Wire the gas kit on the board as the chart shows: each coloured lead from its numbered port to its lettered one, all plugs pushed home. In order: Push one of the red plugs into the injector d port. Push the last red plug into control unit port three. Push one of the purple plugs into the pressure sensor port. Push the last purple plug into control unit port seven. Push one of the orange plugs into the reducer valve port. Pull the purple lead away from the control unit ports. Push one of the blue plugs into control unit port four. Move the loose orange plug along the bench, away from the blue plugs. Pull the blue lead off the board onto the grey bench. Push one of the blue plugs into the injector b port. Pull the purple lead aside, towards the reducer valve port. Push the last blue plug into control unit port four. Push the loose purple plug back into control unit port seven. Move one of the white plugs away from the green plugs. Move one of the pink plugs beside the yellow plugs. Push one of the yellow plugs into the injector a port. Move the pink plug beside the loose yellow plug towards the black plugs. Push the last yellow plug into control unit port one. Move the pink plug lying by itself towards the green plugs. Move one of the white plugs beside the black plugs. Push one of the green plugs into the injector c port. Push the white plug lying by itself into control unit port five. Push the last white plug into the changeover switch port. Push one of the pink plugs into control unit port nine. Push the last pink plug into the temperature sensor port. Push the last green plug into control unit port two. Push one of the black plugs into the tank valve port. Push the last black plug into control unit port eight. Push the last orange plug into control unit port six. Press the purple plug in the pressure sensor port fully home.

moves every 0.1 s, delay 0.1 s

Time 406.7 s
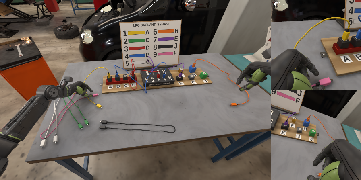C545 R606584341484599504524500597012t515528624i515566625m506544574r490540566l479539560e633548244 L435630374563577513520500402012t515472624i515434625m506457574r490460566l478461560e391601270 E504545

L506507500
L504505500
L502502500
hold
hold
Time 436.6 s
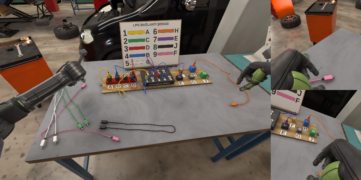C545 R606584341483599504524500597012t515528624i515566625m506544574r490540566l479539560e633548244 L421613382512586549597501476012t515472624i515434625m506456574r490460566l479461559e393580292 E504545

L486513498510485498500
L492521500508488499500
L498526501506491500500
L500522501
L500514501
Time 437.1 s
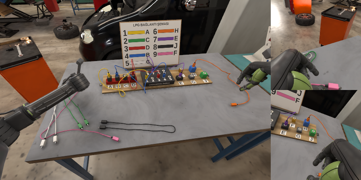C545 R606584341483599504524500597012t515528624i515566625m506544574r490540566l479539560e633548244 L415623382501578563600501498012t515472624i515434625m506456574r490460566l479461559e395587289 E504545

L499507500
L499502499501500500500
L499499499
hold
hold
hold
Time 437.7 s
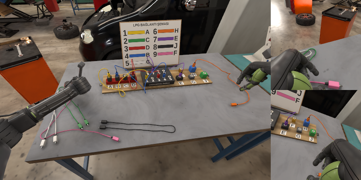C545 R606584341483599504524500597012t515528624i515566625m506544574r490540566l479539560e633548244 L415626383501577564600501498012t515472624i515434625m506456574r490460566l479461559e396589289 E504545

L500499500
L501498500
hold
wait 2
L498501503500508500500
L496502506500516500500
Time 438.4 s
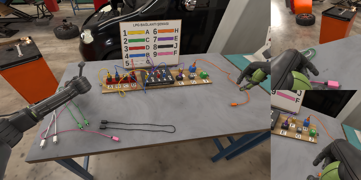C545 R606584341483599504524500597012t515528624i515566625m506544574r490540566l479539560e632548244 L415625383501577563600501498012t515472624i515434625m506456574r490460566l479461559e396589289 E504545

L495502507500518500500e483490489
L496502507500519499500
L496502508501519499500
L496503508501518500500
L499505507500511500500
